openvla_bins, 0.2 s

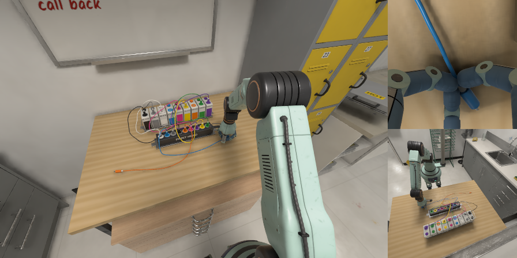R 178 67 847, 0 72 70, 41 -63 66, 2, tips 0 -2 132, 12 8 132, -10 5 131. Base. Camera 646, 0 -72 -70

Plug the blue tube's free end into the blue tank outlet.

119 107 111 132 132 143 0 128 128 128 128 128 129 128 128 128 128 128 128
